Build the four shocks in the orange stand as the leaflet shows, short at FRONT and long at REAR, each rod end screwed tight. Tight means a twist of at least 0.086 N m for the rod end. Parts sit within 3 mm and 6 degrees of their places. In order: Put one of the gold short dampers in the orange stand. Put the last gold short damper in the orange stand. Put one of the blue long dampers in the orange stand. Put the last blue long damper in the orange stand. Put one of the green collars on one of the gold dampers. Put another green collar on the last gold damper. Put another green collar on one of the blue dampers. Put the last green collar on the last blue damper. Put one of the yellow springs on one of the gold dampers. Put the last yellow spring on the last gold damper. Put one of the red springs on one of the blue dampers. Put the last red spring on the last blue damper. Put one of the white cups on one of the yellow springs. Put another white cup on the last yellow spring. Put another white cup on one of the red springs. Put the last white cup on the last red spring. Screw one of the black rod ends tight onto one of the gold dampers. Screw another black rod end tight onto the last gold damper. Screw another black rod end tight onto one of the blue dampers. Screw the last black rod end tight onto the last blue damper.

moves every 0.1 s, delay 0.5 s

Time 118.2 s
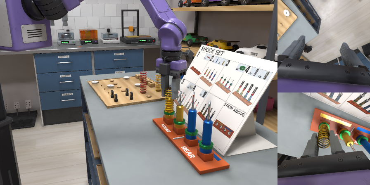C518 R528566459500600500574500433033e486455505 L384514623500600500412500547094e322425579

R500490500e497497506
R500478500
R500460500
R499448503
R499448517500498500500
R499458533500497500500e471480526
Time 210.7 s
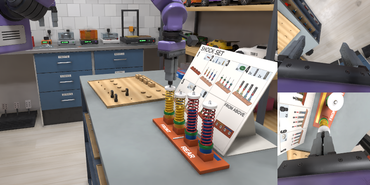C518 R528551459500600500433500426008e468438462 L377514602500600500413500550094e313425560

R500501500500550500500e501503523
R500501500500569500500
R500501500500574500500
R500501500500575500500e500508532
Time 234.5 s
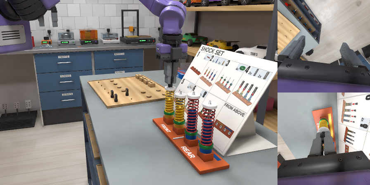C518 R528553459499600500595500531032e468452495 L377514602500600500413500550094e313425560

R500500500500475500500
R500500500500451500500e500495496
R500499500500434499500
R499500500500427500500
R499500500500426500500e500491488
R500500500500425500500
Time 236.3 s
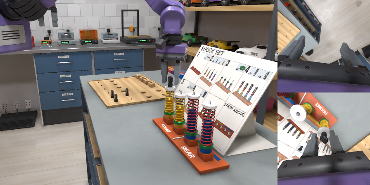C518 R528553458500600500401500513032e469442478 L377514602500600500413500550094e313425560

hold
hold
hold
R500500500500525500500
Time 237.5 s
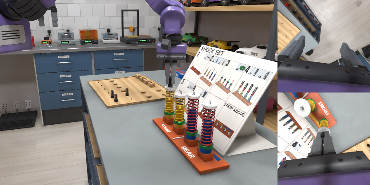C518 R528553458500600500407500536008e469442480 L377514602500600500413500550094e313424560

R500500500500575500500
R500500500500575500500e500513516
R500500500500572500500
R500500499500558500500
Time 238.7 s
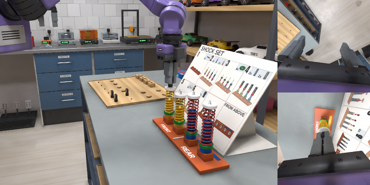C518 R528553459500600500586500551008e468452495 L377514602500600500413500550094e313424560

hold
hold
R500500499500500501524
hold
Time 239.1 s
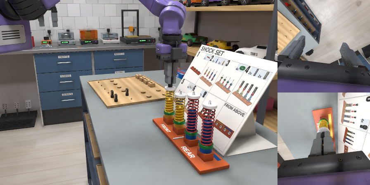C518 R528553459500600500595500531008e468452495 L377514602500600500413500550094e313424560

hold
R500500500
R500500500500496500500
R500500500500475500500e499498499
R500500500500451499500
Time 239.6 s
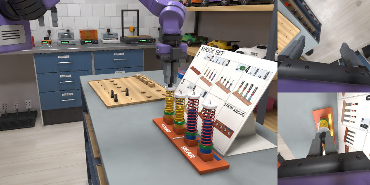C518 R528553459500600500595500531032e468453495 L377514602500600500413500550094e313424560

R500500500500434499500e500493493
R500499500500427500500
R499499500500425500500
R500499501500425500500e500490487
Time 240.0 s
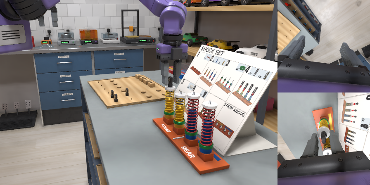C518 R528553458499600500594501534032e468452495 L377514602500600500413500550094e313424560

R500500500500425500500
R500500500500425500500
R500500501500425500500e501489483
R499500500500425500500
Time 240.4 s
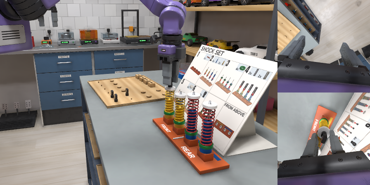C518 R528553458500600500545500589032e468449491 L377514602500600500413500550094e313424560

R500500500500425500500
R500500500500425500500e500490478
R500499500500425499500
R499500500500430499500
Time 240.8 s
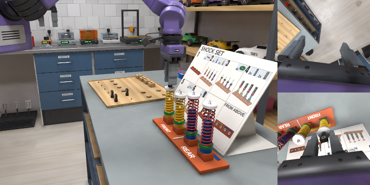C518 R528553458500600500458500591032e468446485 L377514602500600500413500550094e313424560

R499500500500451500500
R500500500500474500468
hold
hold
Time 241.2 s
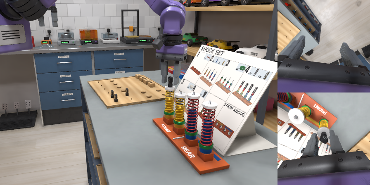C518 R528553458500600500403500524032e469442478 L377514602500600500413500550094e313425560

hold
hold
hold
R500500500500525500500e500503513
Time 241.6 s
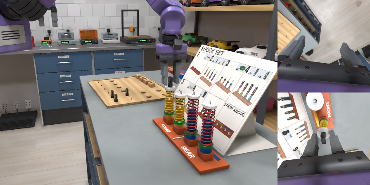C518 R528553458500600500405500469018e469440473 L377514602500600500413500550094e313425560

R500500500500550500500
R500500500500569500500
R500500500499574500500e499511527
R500500500499575500500
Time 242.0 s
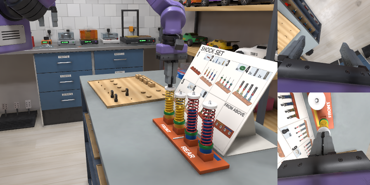C518 R528553458500600500405500469008e469441473 L377514602500600500413500550094e313425560

R500500500500575500500e498513525
R500500500500575500500
R500500499500575500500
R500500500500575500500e499511518
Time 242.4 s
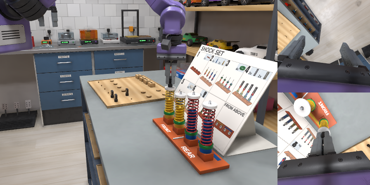C518 R528553458500600500407500536008e469443480 L377514602500600500413500550094e313424560

R500500499500575500500
R500500500499574500500
R500500500500572500500e499510513
R500500500500558500500
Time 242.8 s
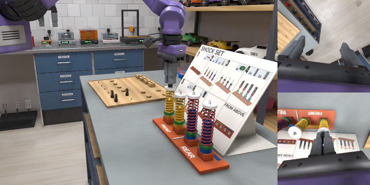C518 R528553459500600500470500595008e468447488 L377514602500600500413500550094e313425560

R499500500500543500500
R500500500500530500500
R500500500500526500500
R500500499500525500500
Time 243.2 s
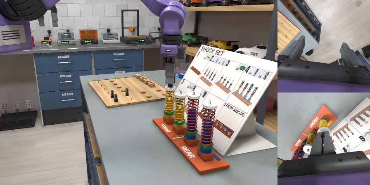C518 R528553459500600500555500584008e468450493 L377514602500600500413500550094e313424560

R500500500500523500500e500504504
R500500500500516500500
hold
R499500500500503500500
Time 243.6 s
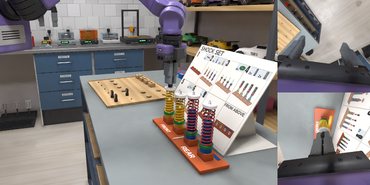C518 R528553459500600500586500551008e468452495 L377514602500600500413500550094e313424560

hold
hold
R500500500500500501524
hold
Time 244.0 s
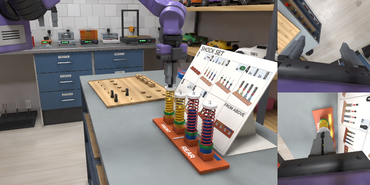C518 R528553459500600500595500531008e468453496 L377514602500600500413500550094e313424560

hold
hold
R500500499500496500500
R500500499500475500500
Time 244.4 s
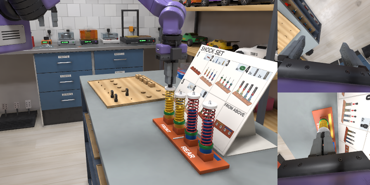C518 R528553459500600500595500531029e468453496 L377514602500600500413500550094e313424560

R500499500500451499500e500494495
R499499500500433499500
R499499500500427500500e500492491
R499500500500425500500
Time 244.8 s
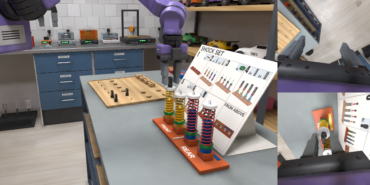C518 R528554459499600500595501531032e468453495 L377514602500600500413500550094e313424560

R500500500500425500500e501491488
R500500500500425500500
R500500500500425500500
R500500501500425500500e500490483
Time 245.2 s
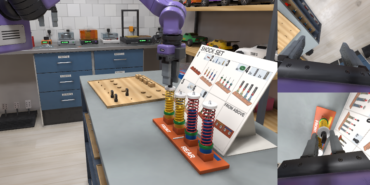C518 R528553458500600500555500584032e468450493 L377514602500600500413500550094e313424560

R500500500500425500500
R500499500500425500500
R500499500500425500500e501489479
R500500500500425499500
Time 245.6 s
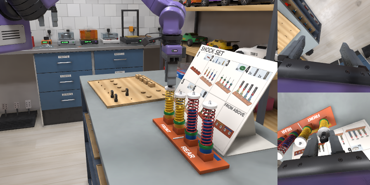C518 R528553458500600500469500595032e468447488 L377514602500600500413500550094e313424560

R500500500500429499500
R500500501500450500500
R500500500500474500468
R500500500
